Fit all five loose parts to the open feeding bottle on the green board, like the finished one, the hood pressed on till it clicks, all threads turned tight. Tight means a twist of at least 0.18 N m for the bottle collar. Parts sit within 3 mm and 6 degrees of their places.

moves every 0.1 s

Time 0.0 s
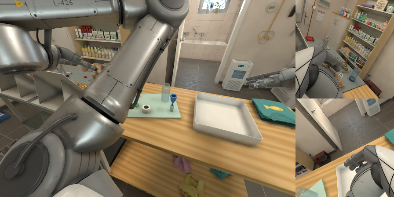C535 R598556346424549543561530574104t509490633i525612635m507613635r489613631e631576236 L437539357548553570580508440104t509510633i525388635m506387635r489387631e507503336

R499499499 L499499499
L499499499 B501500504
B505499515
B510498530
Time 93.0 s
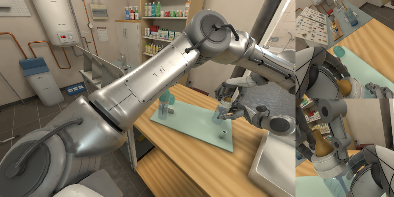C535 R595609361431558543552498585047t513518634i525581635m507583635r489579631e631582232 L595588361500600500567500426045t513484634i526423636m507422635r489456571e526515326

Rt503537490 L498500500500555499500t504462490i498511497m500510496
Rt503537489 L499499500500556499500t504462489i499515496m499514495r500500497
Rt503537489 L499499500499556499500t504462489i498518496m499518495r500500497e454492531
Rt503537489 L499500500499556499500t504463488m499518494r500500497
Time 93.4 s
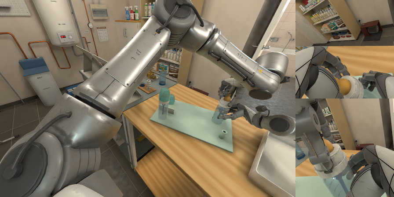C535 R595609361431558543552498585047t513519634i525582635m507583635r489579631e631582232 L595588361499600500491500400042t514480634i526422635m506420635r489456568e508506338

Rt503537490 L498500500499556499500t504463489r500500497e453506531
Rt503537490 L498500500499556499500t504462488r500499497
Rt503537490 L498500500499555499500t503463488r500499497e463514524
Rt503537489 L498500500498551499500t503462488r500499497
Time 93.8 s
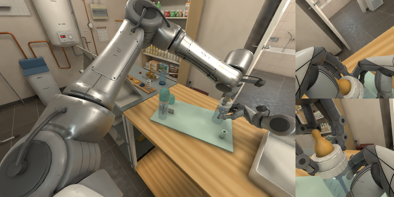C535 R595609361431558543552498585047t513518634i525582635m507583635r489579631e631582232 L596588360499600501421500439042t514480634i525422635m506421635r489455564e490509349

Rt503537489 L499499500498539499500t503463488r500499497
Rt503537490 L499499501499526498500t503463488
Rt503537490 L499499500499519499500t503463488r500499498
Rt503537490 L499499500499517500500t503463488r500499499e501510505
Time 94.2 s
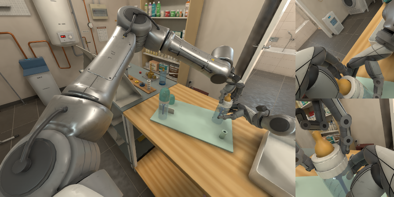C535 R595609361431558543552498585047t513518634i525582635m507583635r489579631e631582232 L595588360500600500402500480042t514479634i525421635m506421635r489454561e484513352

Rt503537489 L500499500499517500500t503463488
Rt503537489 L499499499500518500500t503463488
Rt503537489 L499499499500518500500t503463488
Rt503537490 L499499500499517500500t502463488
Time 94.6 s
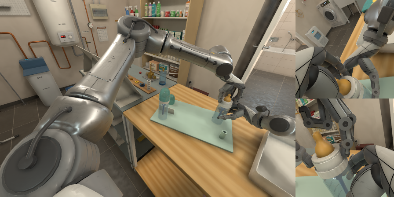C535 R595609361431558543552498585047t513519634i525582635m507583635r489579631e631582231 L595588360500600500400500506042t514479634i525421635m506421635r489453560e484519355

Rt503537490 L499499499499517500500t502463488
Rt503537490 L499499499500517500500t502463488
Rt503537489 L500499499500511500500t502463488i498519495e508511501
Rt503537489 Lt502463488
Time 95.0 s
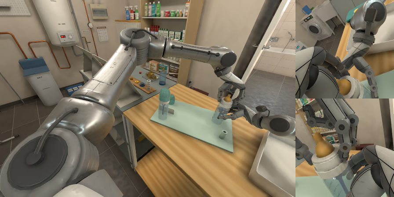C535 R595609360431558543552498585047t513518634i525582635m507583635r489579631e631582231 L595588360501600500404501528042t514479634i525421635m506421635r489453560e485526357

Rt503537490 Lt502463488
Rt503537490 Lt502463488
Rt503537490 Lt502463488
Rt503537489 Lt502463489m501517495
Rt503537489 Lt502463489
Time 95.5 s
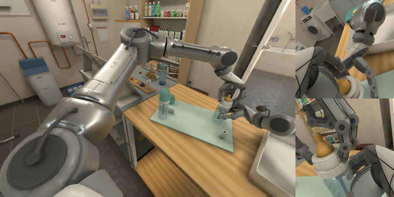C535 R595609360431558543552498585047t513519634i525582635m507583635r489579631e631582231 L595588360500600500404500528042t514479634i526422635m506421635r489453560e485525357

Rt503537490 L500499500t501463488
Rt503537490 Lt501463488
Rt503537489 Lt501463488
Rt503537489 Lt501463488
Rt503537489 Lt501463488
Rt503537490 L499499499500499500500t500481496i499510498m500509498
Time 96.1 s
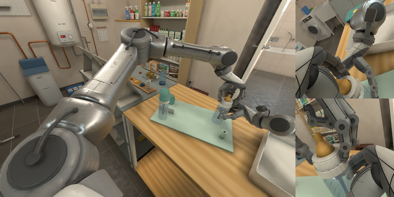C535 R595609361431558543552498585047t513519634i525582635m507583635r489579631e631582231 L595588360500600500404500528042t514479634i526422635m507420635r489453560e486525357

Rt503537490 L499499499500496500500t500501500i500501500m500501500
Rt503537490 L500499499500493500500i500499500m500499500
Rt503537490 L500499499500490500500
Rt503537490r500497500 L500499500500482500500t500499500i500499500m500499500
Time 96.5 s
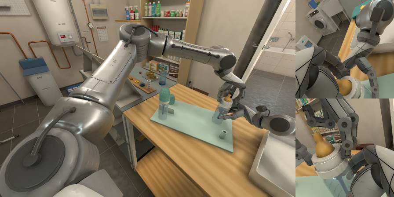C535 R595609360431558543552498585047t513519634i525582635m507583635r489579631e631582231 L596588361500600499401500515047t513482634i526420635m507419635r489453560e485523356

Rt503537489 L499499499501471501500t500499500i500499500m500499500
Rt503537489 L499499499501464501500t499503500i499495500m500495500
Rt503537489r501496500 L500499498501461500500t499507500i499491500m500492500r500502505
Rt503537489 L500500499500459499500r501503507e512491491
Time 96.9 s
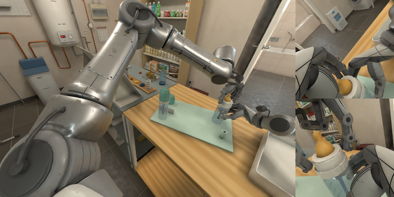C535 R595609361431558543552498585047t513519634i525582635m507583635r489580631e631582232 L596588361499600499407499463057t512487634i526413636m507413635r489455562e486510350

Rt503537489 L499500500501456500500t500502500i500497500m500497500r500502508
Rt503537490r500495499 L499500500501452500500r500501506
Rt503537490 L500498499501453500500t500498500r500500504
Rt503537490 L500499498501470500500
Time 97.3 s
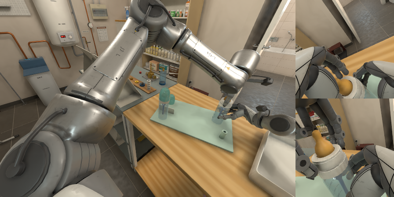C535 R595609361431558543552498585047t513519634i525582635m507583635r489579631e631582232 L595588361501600499449499414059t512487634i526412636m507412635r489456570e495507346

Rt503537489
Rt503537489 Lr500500501
Rt503537490
Rt503537490 Lt500498500i500502500m500502500
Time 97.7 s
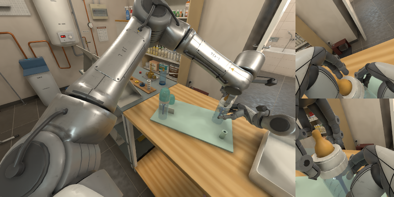C535 R595609360431558543552498585047t513519634i525582635m507583635r489579631e631582231 L596588361500600500452500412059t512487634i526412636m507412635r489456571e497507344

Rt503537490 L499499499500502500500t501495500i500506500m500506500
Rt503537489 L499499500500505500500t501491500i500509500m500509500
Rt503537489 L499499500500509500500t502489500i500511500m500510500
Rt503537490 L499499500500513500500t500501500i500511500m500511500e494502504
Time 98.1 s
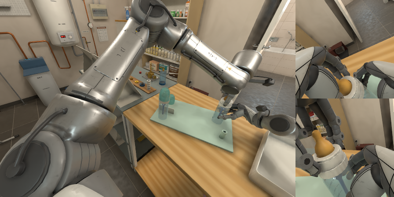C535 R595609361431558543552498585047t513519634i525582635m507583635r489579631e631582232 L596588361500600500444500417045t513482635i526421636m507420636r489456571e496507345

Rt503537490 L499499500500516500500t500499500i500501500m499500500
Rt503537489 L499500499500518500500t501484497i499506498m499506498r500500498
Rt503537489 L499500499500519500500t503467492i498511496m499510495r500500497
Rt503537489 L499500499500520500500t504460488i498518495m500516494r500500497
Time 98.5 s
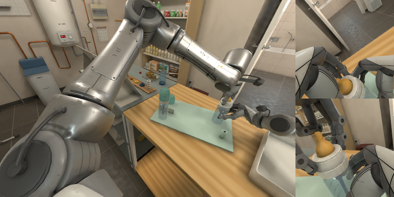C535 R595609361431558543552498585047t513518634i525581635m507583635r489579631e632582231 L596588361499600500427500432044t513481634i526421635m506421635r489456570e491508348

Rt503537489 L499499499499520499500t504463489r500500497
Rt503537489 L499499499499520499500t503463489i498521495m500519494r500500497e493505506
Rt503537489 L499499499500519500500t503463489m500519493r500500497
Rt503537489 L500499499500519500500t503463488r500500497
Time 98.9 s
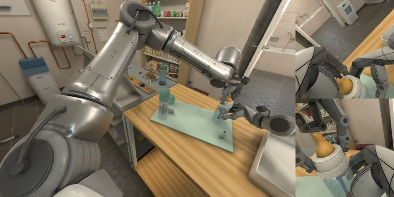C535 R595609360431558543552498585047t513518634i525581635m507583635r489579631e632582231 L596588361500600501409500459043t514480634i526421635m506421635r489456565e487510350

Rt503537489 L499499499499519500500t503463488r500499497
Rt503537489 L499499499499520500500t503463488r500499497
Rt503537489 L499500499500520500500t503463488r500499497
Rt503537489 L499500498500520500500t503463488r500499498
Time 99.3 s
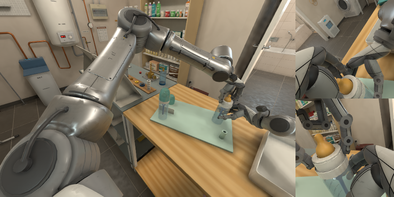C535 R595609360431558544552498585047t513518634i525581635m507582635r489579631e632582231 L596588361500600500401500487042t514479634i526421636m506421635r489455562e485513353

Rt503537489 L499499498499520500500t503463488r500499498
Rt503537489 L499499498499518500500t503463488r500498499
Rt503537490r500496500 L499499499500511500500t503464489m500517494
Rt503537490 Lt503464488
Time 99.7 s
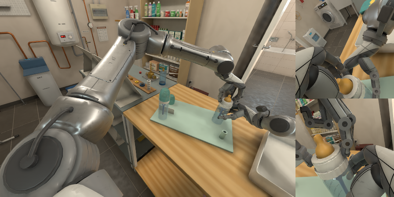C535 R595609360432558544553498585047t513518634i525581635m507582635r489579631e632582231 L596588361500600500400500507042t514479634i526421636m506422635r489453560e484520355

Rt503537490 Lt503464488
Rt503538490i498481496 Lt502464488
Rt503538490m500489498 Lt502464489
Rt503538490 Lt502464489
Rt503538489 L499499499500506500500t502464489
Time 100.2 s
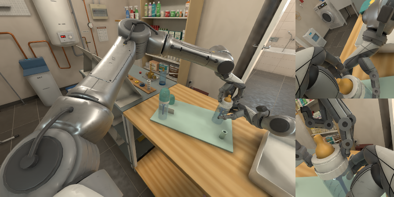C535 R595609360432558544553498585047t513518634i525581635m507582635r489579631e632582231 L596588361500600500400500507042t514479634i526421636m506422635r489453560e484520355

Rt503538489 L499500499500513500500t502464488
Rt503538489 L499500499500518500500t502464488e508519504
Rt503538489 L499499498500520500500t502464488
Rt503538489 L499499498500515500500t502464488
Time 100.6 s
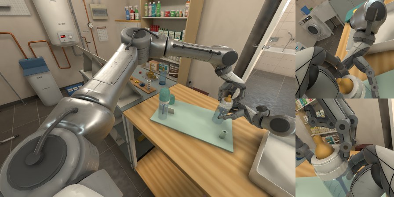C535 R595609360432558544553498585047t513518634i525580635m507582635r489579631e632581231 L596588361500600500405500531041t514479634i526421636m506423635r489453560e486525357

Rt503538489 L499500499500508500500t502464489
Rt503538489 Lt501464489i498522494
Rt503538489 Lt501464489
Rt503538489 Lt501466490i498521495m500515495
Rt503538489 L499499499500499501500t500483497i499510498m501507498
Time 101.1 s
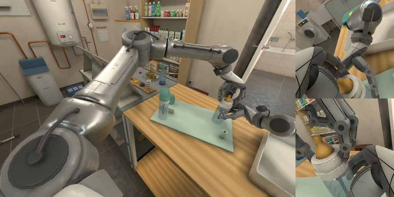C535 R595609360432558544553498585047t513518634i525580635m507582635r489579631e632581231 L596588361500600500406500534041t514479634i526421636m506423635r489453560e486527357

R498502500499498500500t503538489 L499499499500497500500t500501500i500500501m501500500
Rt503538489 L499500499500494500500i500499500m500499500
Rt503538489 L498500499500490500500i500499500
Rt503538489r501496499 L499499499500481500500t500499500m500499500
